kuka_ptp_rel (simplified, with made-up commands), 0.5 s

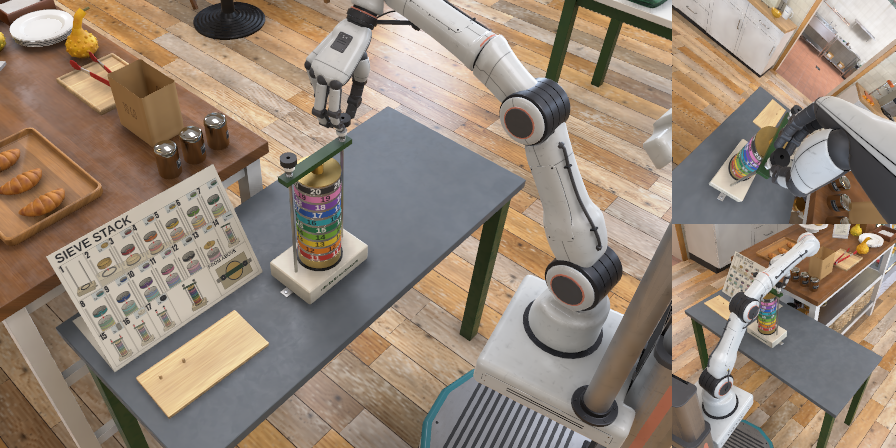R joints 13 26 52 -8 128 -132, 627 8 425, 0 1 -100, 14 99 1, 27, tips 21 43 176, 34 91 178, 9 90 178, -15 60 80, -31 59 72. Torso joints 429. Base. Camera 7 1006 1303, 38 -59 -72, -84 -54 0

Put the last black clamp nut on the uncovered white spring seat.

PTP_REL {A1 0.01, A2 -0.23, A3 1.07, A4 0.57, A5 -1.08, A6 0.14}
GRIP(11.6)
